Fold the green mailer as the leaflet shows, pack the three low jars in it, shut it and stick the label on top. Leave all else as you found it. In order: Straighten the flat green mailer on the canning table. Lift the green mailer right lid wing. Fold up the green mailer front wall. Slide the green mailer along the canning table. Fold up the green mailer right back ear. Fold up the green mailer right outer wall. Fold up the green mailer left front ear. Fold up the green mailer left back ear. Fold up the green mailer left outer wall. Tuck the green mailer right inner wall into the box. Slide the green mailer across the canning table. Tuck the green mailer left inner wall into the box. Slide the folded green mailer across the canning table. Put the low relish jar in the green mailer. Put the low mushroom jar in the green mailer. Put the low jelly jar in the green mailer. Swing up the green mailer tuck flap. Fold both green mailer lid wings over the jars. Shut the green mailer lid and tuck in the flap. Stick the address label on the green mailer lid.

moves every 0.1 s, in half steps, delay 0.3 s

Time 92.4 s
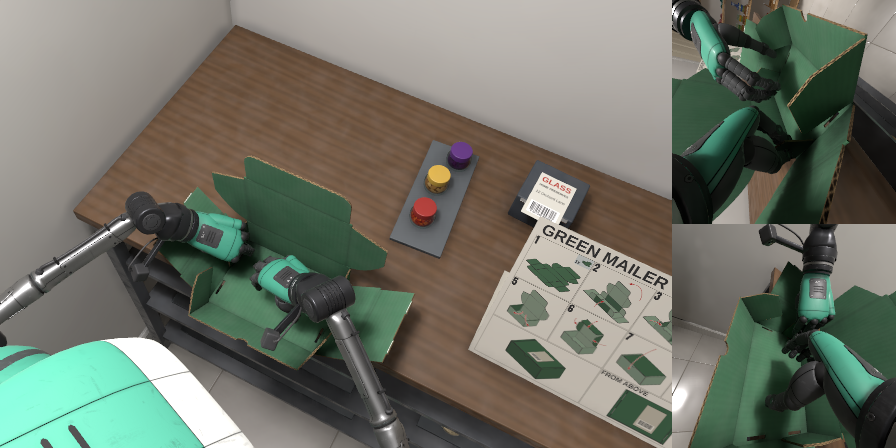C558 R488765372500600509430493571073t515503625i521591625m504591625r487591621l472593608e542747281 L467773400522586546410500543000t513462624i525451625m507449624r490457556l478459551e372736339

R474476475513522499500 L501524507
R468470468518528499500 L504524511
R468472468519528502500 L506522516
R462478463525530502500 L505522518
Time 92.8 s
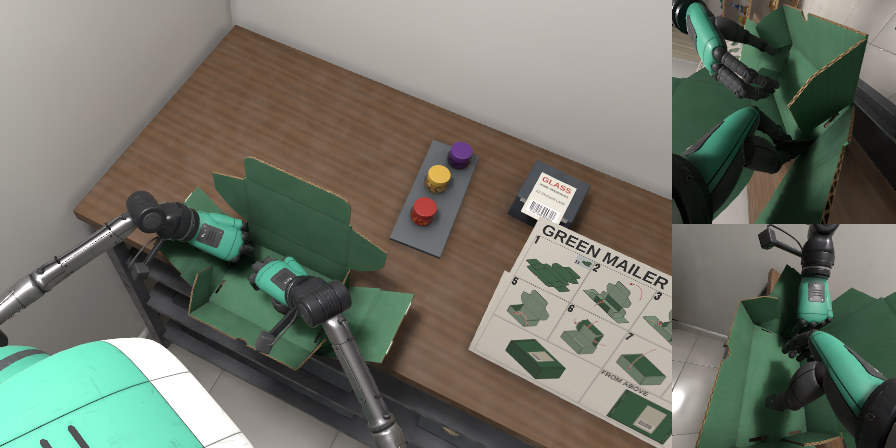C558 R486763370500599512434491574073t515503625i521591625m504591625r487591621l472593608e542748280 L467774400522586545410500543000t513462624i525451625m507449624r490457556l478459551e372736339

R458482457531534503500 L504522515
R457492453538534508500
R461504454543530512500
R471522466546524516500
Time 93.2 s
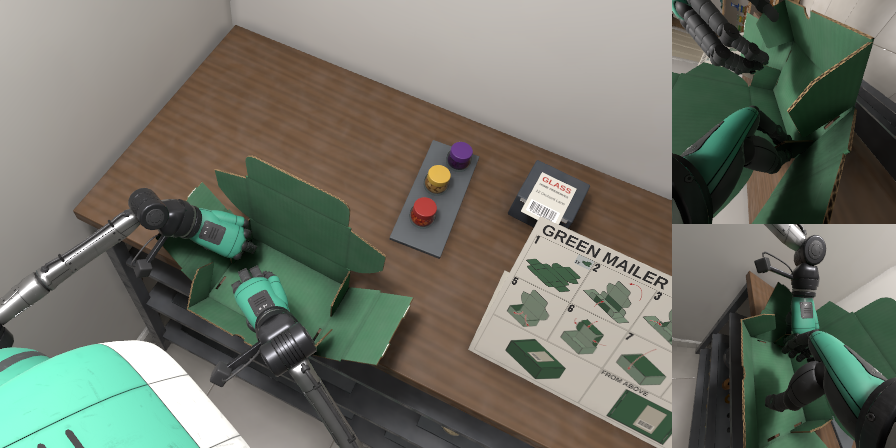C558 R478756361504595532455473585073t515503625i521591625m504591625r487591621l472593608e537756267 L468774402522586545410500543000t513462624i525451625m507449623r490457556l478459551e375737340

R481534479546518520500e473512383
R494544493544510524500e476500395
R505546509543502526500e462498409
R514538524536496522500e451500437
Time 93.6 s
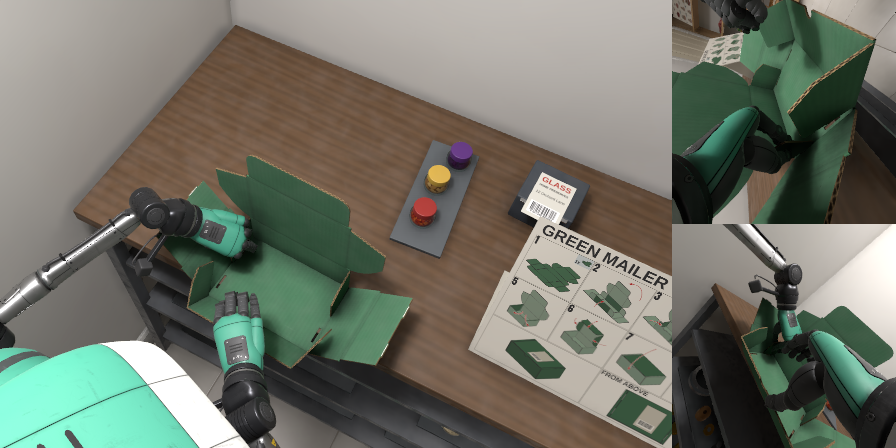C558 R472758354502582557475445580073t515503625i521591625m504591625r487591621l472593608e531761250 L468774402522586546410500543000t513462624i525451625m507449623r490457556l478459551e375737340

R519526532524494519500
R521506538512496512500
R520490535505498504500
R517482531
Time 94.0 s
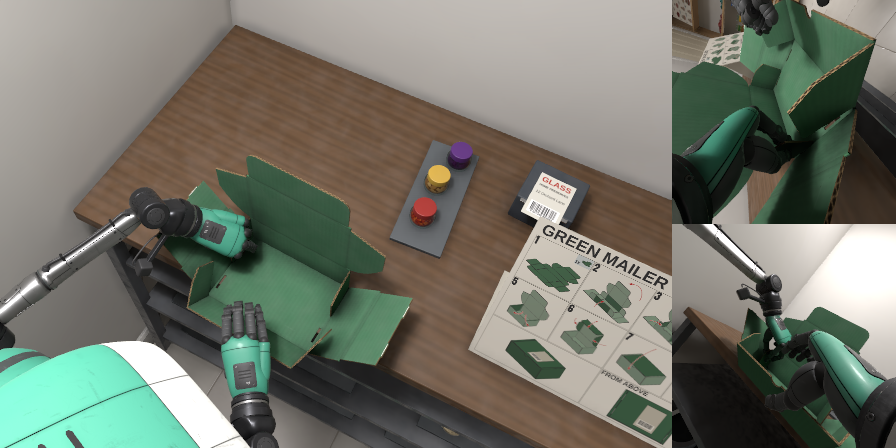C558 R473764358489559580490420559073t515503625i521591625m504591625r487591621l472593608e521761230 L468774402522586546410500543000t513462624i525451625m507449623r490457556l478459551e375737340

R515484526
R512484523
R510484522
R510486522t499502499
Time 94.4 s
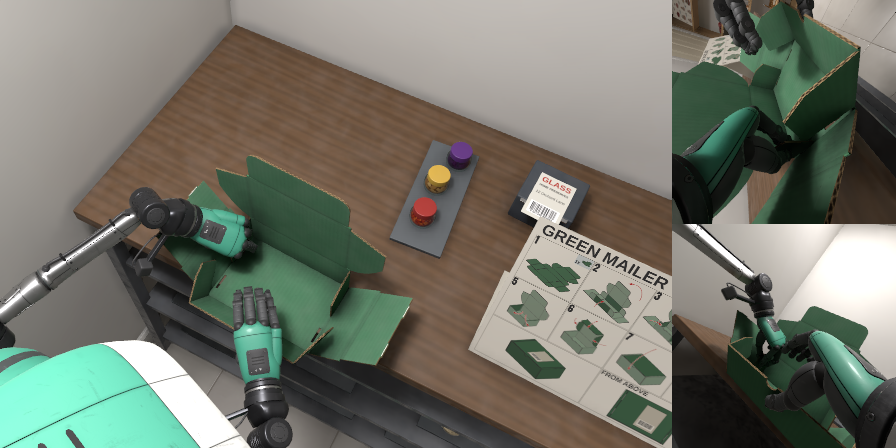C558 R476761364487557581491418557073t516502625i521591625m504591625r487591621l472593608e524762236 L468774402522586546410500543000t513462624i525451625m507449623r490457556l478459551e375737340

R512488523
R513492525
R513494525t499504500
R512494527
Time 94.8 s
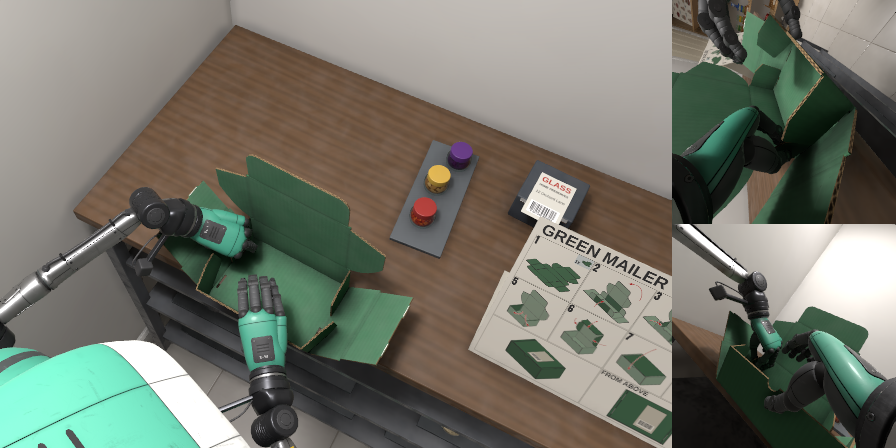C558 R478757368487557581490418557075t516501624i521591625m504591625r487591621l472593608e528762241 L468774402522586546410500543000t513462624i525451625m507449623r490457556l478459551e375737340

R510494526
R507496518t498504501
Rt498505501
hold
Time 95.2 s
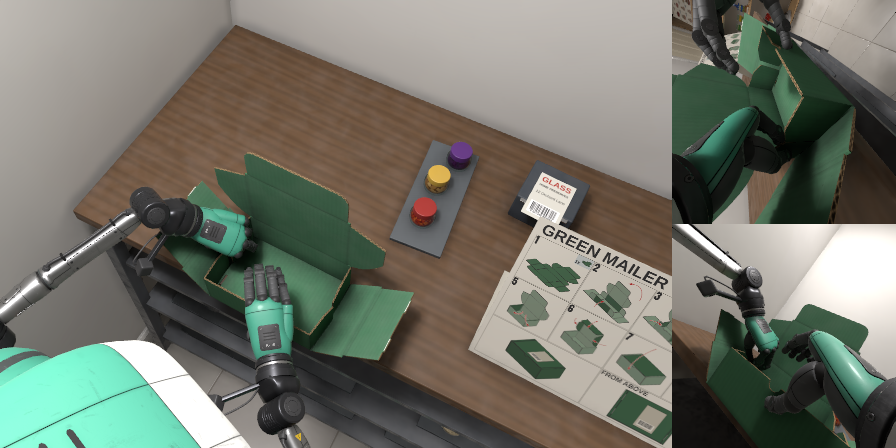C558 R480756371487558581491418557075t516501624i521591625m504591625r487591621l472593608e530761245 L468774403522586546410500543000t513462624i525451625m507449623r490457556l478459551e375737340

Rt498507501
Rt497507500 L497522501499502502500
Rt497508500 L497522501508502497500
L496524500518500493500
Rt498508500 L496524498524500491500
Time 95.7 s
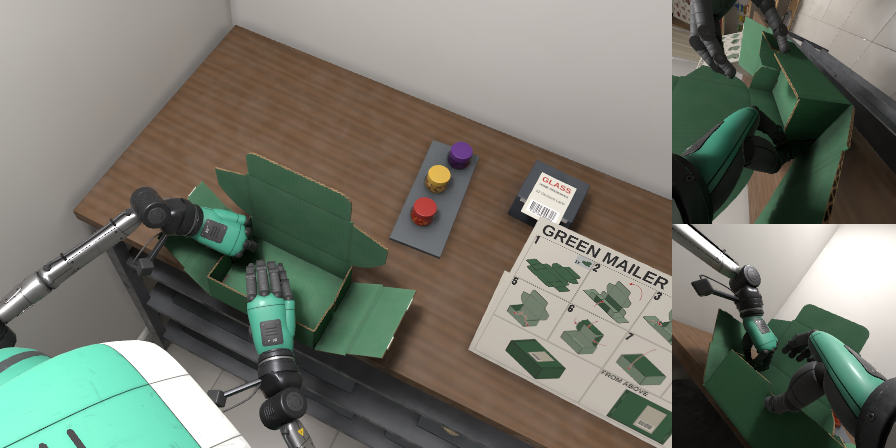C558 R481756372487558580491418557075t516500624i521591625m504591625r487591621l472593608e531761246 L469774403522586546410500543000t512462624i525451625m507449623r490457556l478459551e375737340

L496524498524500491500
L496524500521502492500
L495524502518502493500
L495524502516500494500
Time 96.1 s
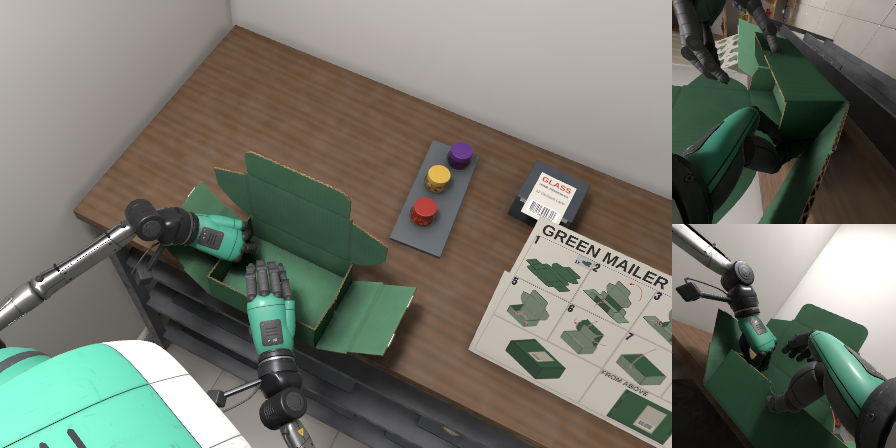C558 R481756372487558580491418557073t515502624i521591625m504591625r487591621l472593608e531761246 L469774403528577558410500543000t512462624i525451625m507450624r490457556l478459551e370738334

Rt498506501 L497522503516500494500
L497522503516500494500
L497522503516500494500
Rt499505500 L497520503510500498500
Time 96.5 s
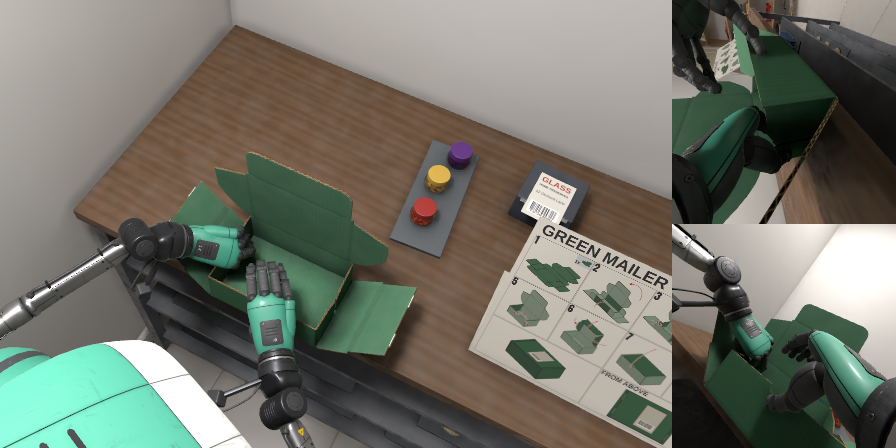C558 R481756372487558580491418557072t515503624i521591625m504591625r487591621l472593608e531761246 L469774402533567567410501544000t512462624i525451625m507450624r490457556l478459551e368739331

hold
Rt499504500
hold
Rt500503500 L497518503501502503500
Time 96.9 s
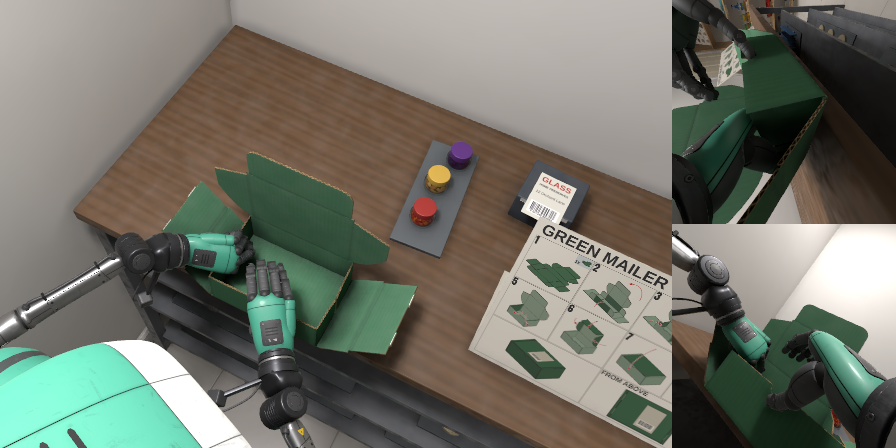C558 R481756373487558581491418557071t514505625i521591625m504591625r487591621l472593608e531761246 L469774402536558573410501543000t511462624i525451625m507450624r490457556l478459551e366740327

L497520503509500500500
Rt500502500 L497520503513500495500
L497520503510500498500
R500502504
Rt500501500 L497520503
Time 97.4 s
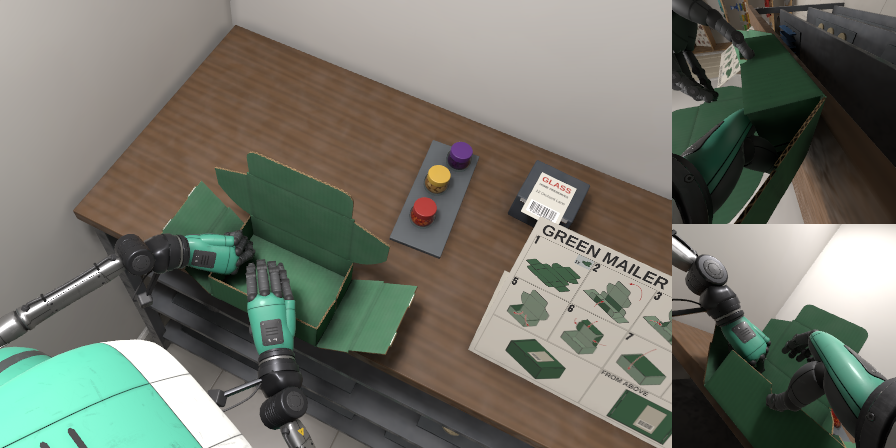C558 R481756373487558581491418557071t515504625i521591625m504591625r487591621l472593608e531761246 L469774402537554576410500543000t511462624i525451625m507450624r490457556l478459551e366740326

hold
L497520503504502500500
Rt499500500 L497520503508502497500
L497520503512502497500
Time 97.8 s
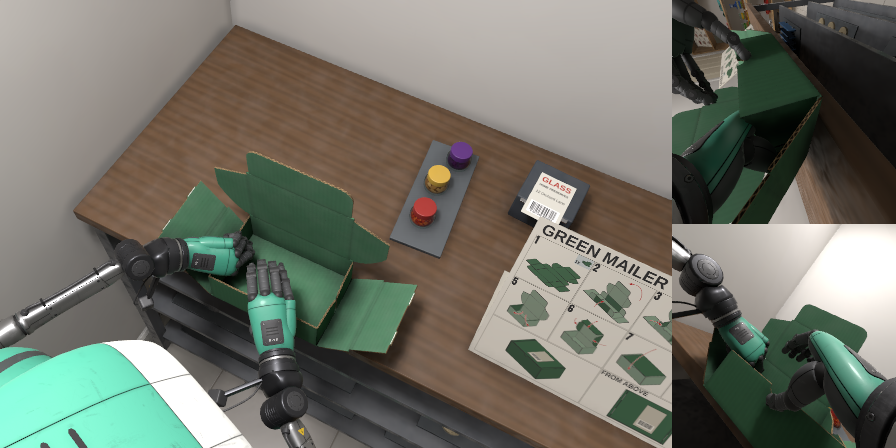C558 R481756373487558581491418557071t515505625i521591625m504591625r487591621l472593608e531761246 L468774402536553577410500543000t511462624i525451625m507450624r490457556l478459551e366740326

Rt500499500
hold
Rt500499500
Rt500499500
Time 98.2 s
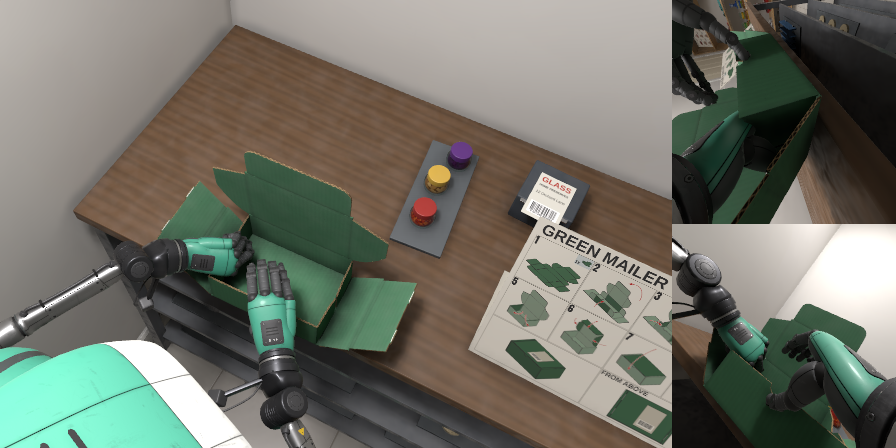C558 R481756373487557581491418557071t515505625i521591625m504591625r487591621l472593608e531761246 L468774402536551578409500542000t512463624i525451625m507450624r490457556l478459551e365740325

R497500501t500502500i500497500m500497500r500497500l500497501
R493498486499502502500t500508500i500492500m500492500r500491500l500492501
R492494473495502507500t500511500i500488500m500488500r500488500l500489501
R512484473489506515500t500511500i500488500m500488500r500488500l500488500
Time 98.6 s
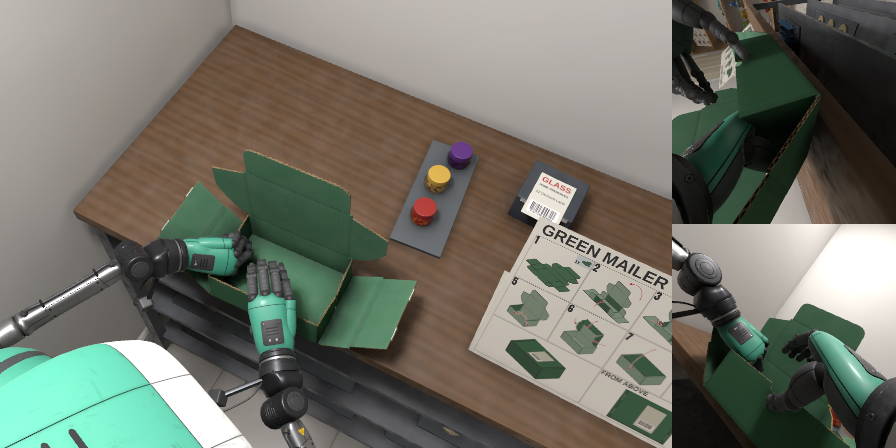C558 R481755373487557581491418557071t515504625i521590625m504590625r487590621l472592608e531761246 L468774403536552578409500542000t512463624i525451625m507450624r490457556l478459551e365740325

R538474479481512524500t500510500i500489500m500489500r500494500l500495500
R566466490475516533500t500507500i500495500m500495500r500495500l500496500e552480501
R585462500471518540500t500502500i500497500m500497500r500496500l500497500e561476511
R599464509470518544500i500498500
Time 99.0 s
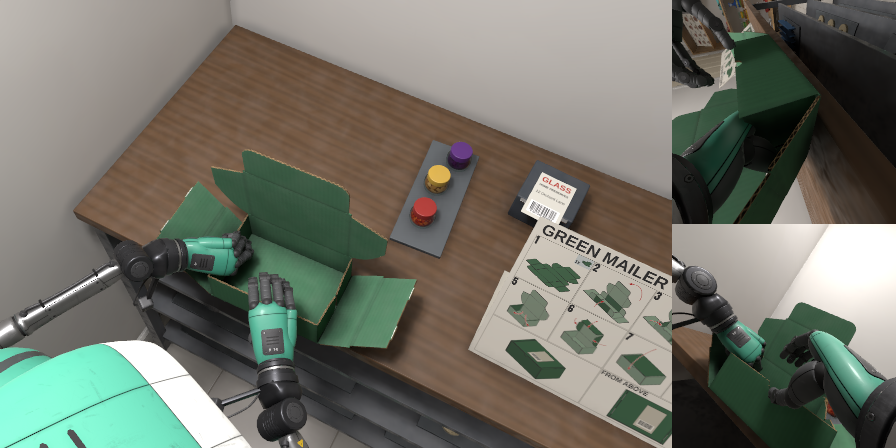C558 R484752366484562577502422563044t515517625i521576625m504576626r487577621l472578609e534760242 L468774403536552578409500542000t512463624i525451625m507450624r490457556l478459551e365740325

R604468511472516544500t500505499i500496499m500497499
R611470512475514548500t500502500i500499500m500499500
R615472511478514549500i500501500
R618476515480512550500
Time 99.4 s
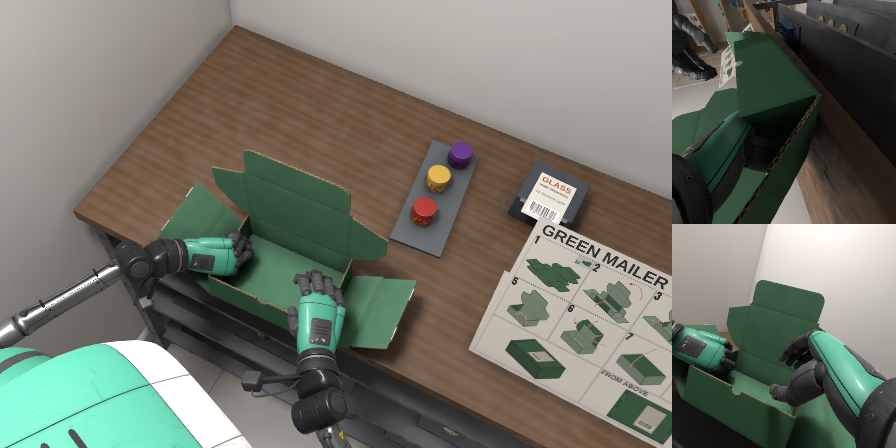C558 R503745366472570565532443575037t515520624i521572625m504573625r487573621l472576609e547754244 L468774403536552578409500542000t512463624i525451625m507450624r490457556l478459551e365740325

R616480520482508551500
R608482537482504551500
R595486553484502550500
R562488567488500543500
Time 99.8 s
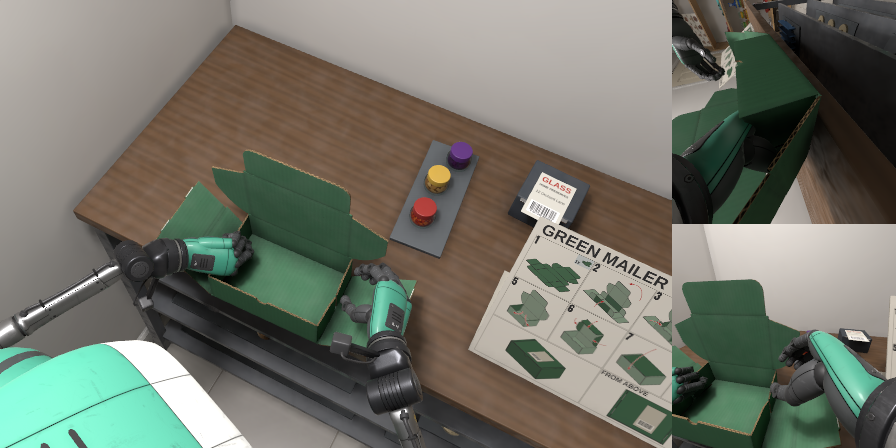C558 R525740368454566559552467579036t515521625i521572625m504572625r487573621l472575609e557747243 L468774403536552578409500542000t512463624i525451625m507450624r490457556l478459551e365740325

R525494572490498533500
R484498565494498519500
R460502552496500509500
R455502542499500502500
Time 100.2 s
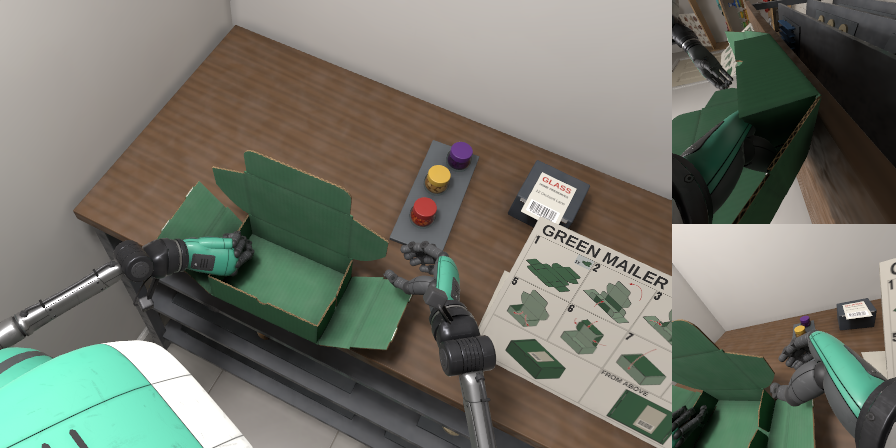C558 R541736380432552551558497581036t515521625i521572625m504572625r487573621l472575609e565739254 L468774403536552578409500542000t512463624i525451625m507450624r490457556l478459551e365740325

R466504537
R488506538
R504506537
R512506536e499490526
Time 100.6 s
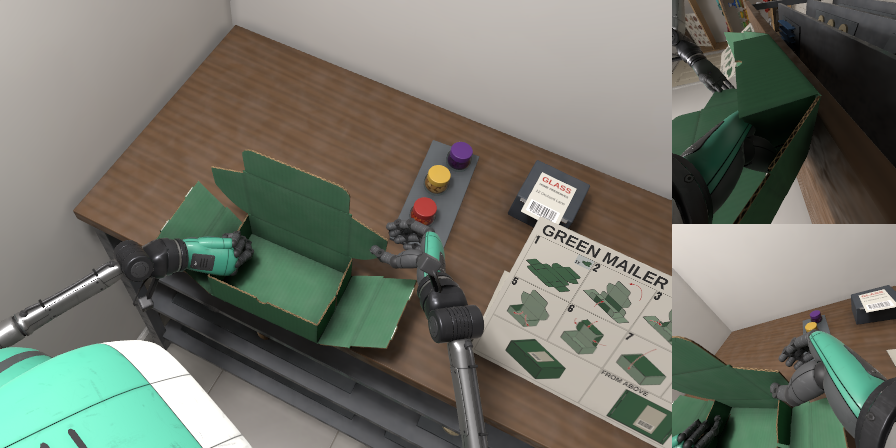C558 R534736388429550550558500582036t515521625i521572625m504572625r487573621l472575609e562741262 L468774403536552578409500542000t512463624i525451625m507450624r490457556l478459551e365740325

R514506537e499488526
R515506535 L500522500509504495500
R514504532t500502499
R510504522500502500500
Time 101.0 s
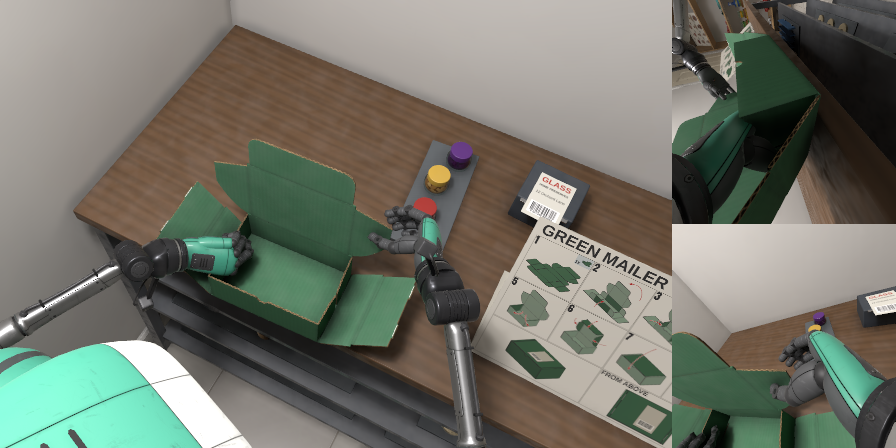C558 R534736395429550550558500582037t515520625i521572625m504572625r487573621l472575609e560740269 L468774403536552578409500542000t512463624i525451625m507450624r490457556l478459551e365740325

R503502508t500505499
R495498487
R489496467t501506499
R495496452t501506499
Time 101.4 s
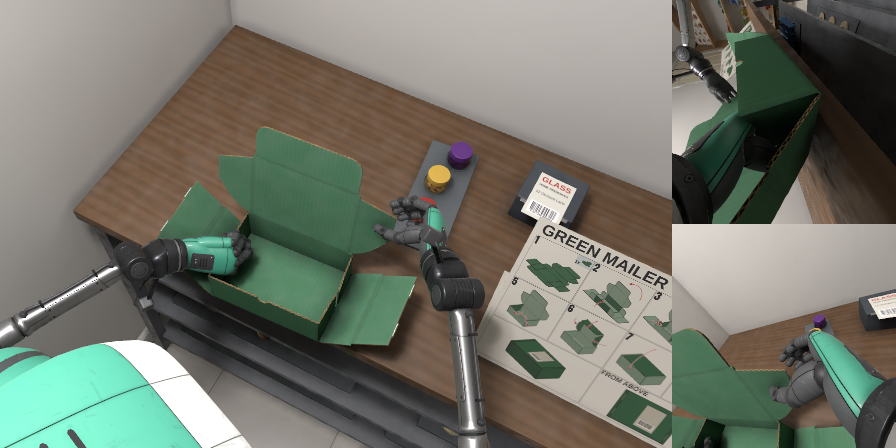C558 R537737400429550550558500582040t515517624i521572625m504572625r487573621l472575609e559739273 L468774403535551578409500541000t512463624i525452625m507451623r490457556l478459551e365740325

R512496444
R539498441t500503500
R557500444t499499501
R541500466t499497501
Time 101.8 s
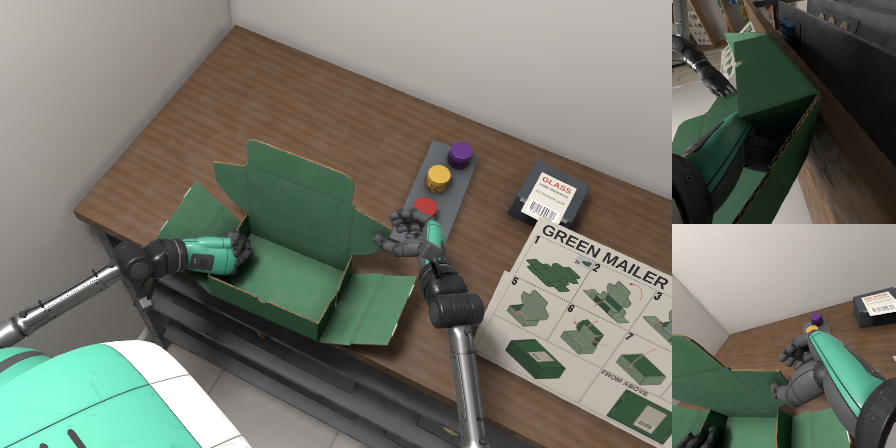C558 R536736392430550551559500581035t516523624i521572625m504572625r487573621l472575609e561740267 L468774403536551578409500541000t512463624i525452625m507451623r490457556l478459551e365740325

R515500491
hold
R498502505
R498502504t509491500i500508500m500508500r500508500l501506500
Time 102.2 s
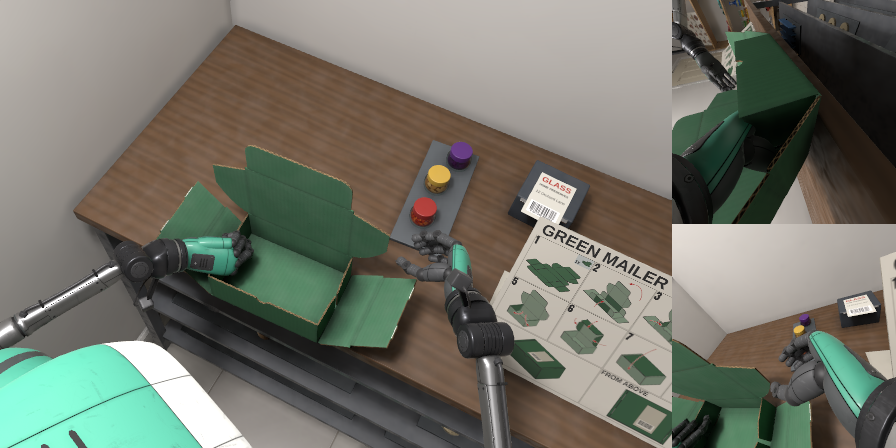C558 R545735382430549551558500581035t515522624i521572625m504572625r487573621l472575609e566738255 L468774403536551578409500542000t512463624i525452625m507450623r490457556l478459551e365740325

Rt510478500i500513500m500511501r501513501l503507499
Rt510481501i500513500m500513502r501513501l502512498
Rt510486500i501513500m501513501r500513500l499511498
Rt510488499i502513499m501513501r498513499l496511498
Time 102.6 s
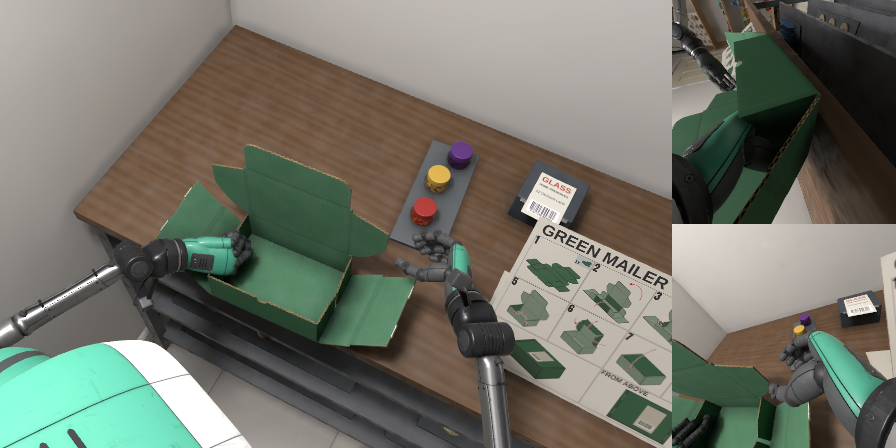C558 R545735382429550551558500581052t522512625i521580625m504579626r488580622l473580609e566738255 L468774403536551578409500542000t512463624i525452625m507451623r490457556l478459551e365740325

Rt510487497i502513499m501514500r498513499l496510497
Rt511489496i502513498m500514499r498513498l496510496
Rt513494495i501513496m500514498r499513497l497510495
Rt514497496i501513496m500514497r499513496l497510495
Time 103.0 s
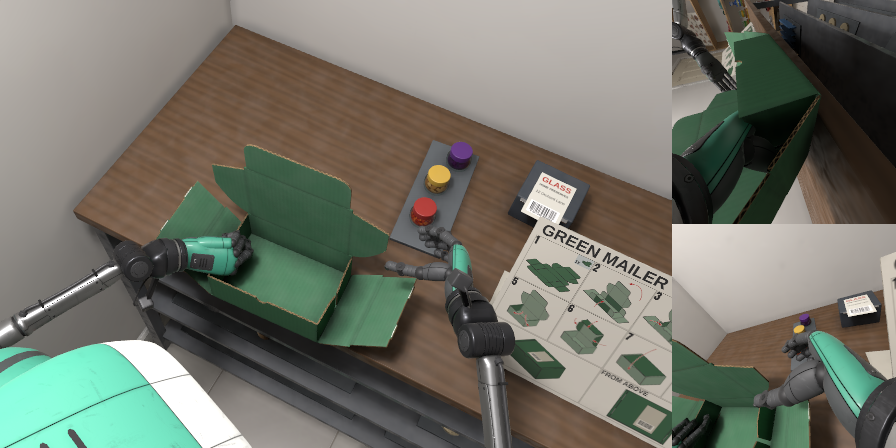C558 R545735382429550551558500581089t534492624i522597625m505596628r487597622l471594606e566738255 L468774403536551578409500542000t512463624i525452625m507451623r490457556l478459551e365740325

Rt512499496i501513495m500513496r499513496l497510494
Rt510500497i501512495m500513496r499512495l497509494
Rt511501496i501511494m500513495r499512494l498508494
Rt509501497i501509494m500513494r499512493l498507494
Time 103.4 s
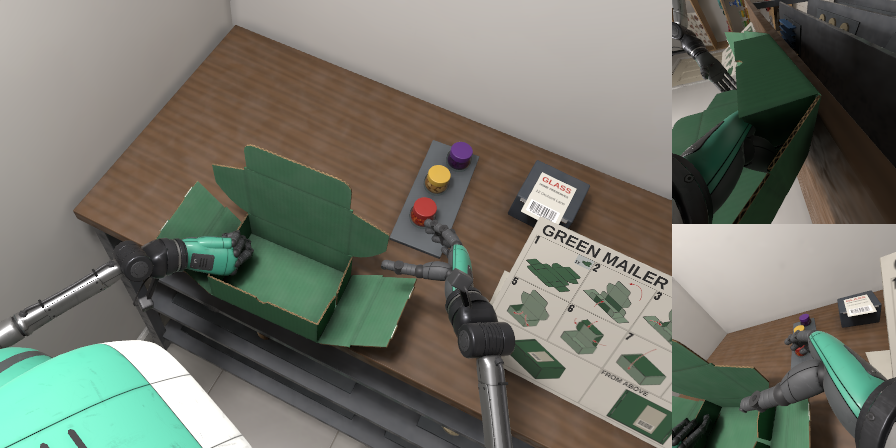C558 R545735382429550551558500581096t550486618i524614620m505614624r485614618l467607600e566738255 L468774403536551578409500542000t512463624i525452625m507451623r490457556l478459551e365740325

Rt510501496i501508495m500513494r499512493l498506494
Rt510501496i501509494m500512493r499511492l498506494
R498502505t512502495i501508494m500511493r499509493l498506493
R496502505t512502493m500509493r499507494l498505495
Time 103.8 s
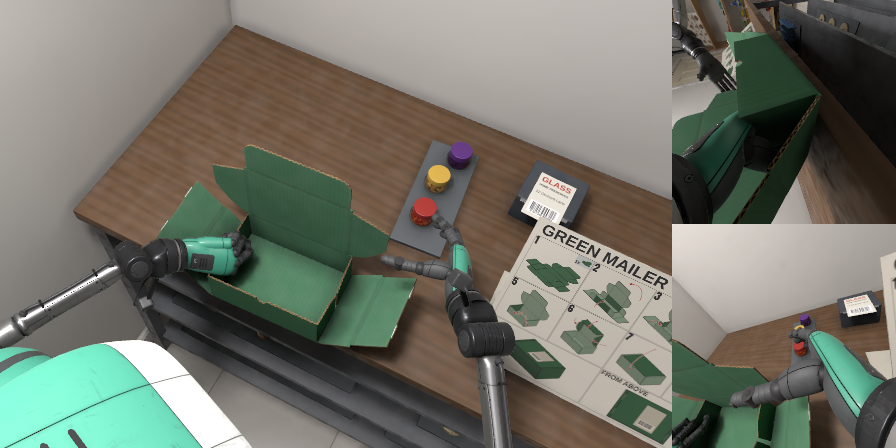C558 R545735382429550551558500581096t563487614i525626613m505631618r484630610l464617592e566738255 L468774403536551578409500542000t512463624i525452625m507451623r490457556l478459551e365740325

Rt512502493i500504496m500507496
Rt510502494i500504496m500504498r500503498
Rt508502495i500504496m500503498r500503498l500501499
Rt510503493m500504497r500503498l500502498
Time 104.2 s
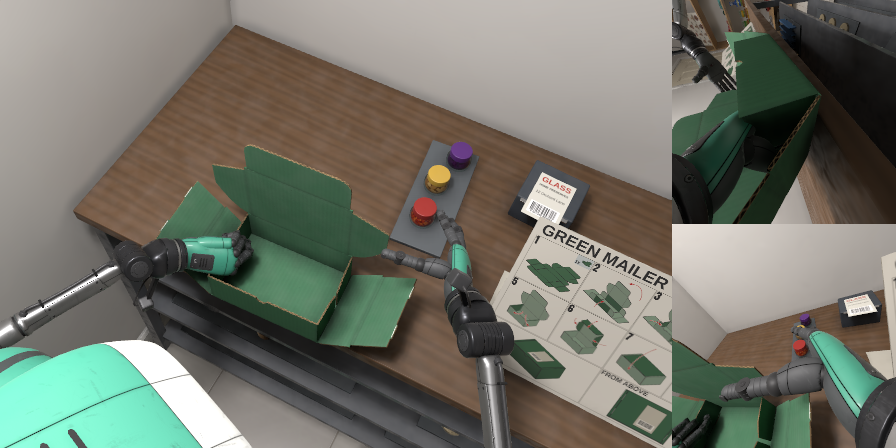C558 R545735382429550551558500581096t576489607i526633608m505642610r483639602l462623585e566738255 L468774403536551578409500542000t512463624i525452625m507451623r490457556l478459551e365740325

R504514491504494491500t511503492i501504496m500504497r500503497
R509536465511482474500t510504491i501504496m500503498
R514552447516474463500t510504491i501504496m500503498l499501498
R515556441518472460500t508504492i500504496m500503497
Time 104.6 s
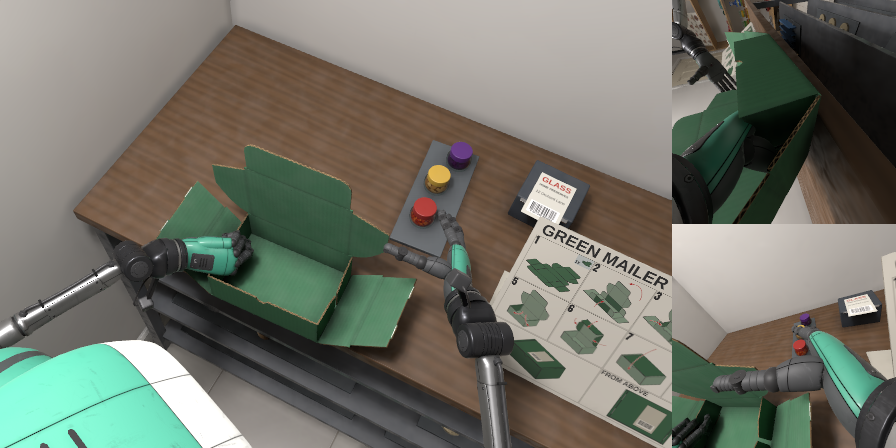C558 R545737381430551550557497582096t590493597i526636606m505648606r483643599l462624584e566738254 L468774403536551578409500542000t512463624i525452625m507451623r490457556l478459551e365740325

R515558441518474460500t506503494i500504496m500503497l499502497
R515558441518472460500t507503492i500504496
R513560440518472460500t506503493i500504496
R513558440519472458500i500504496
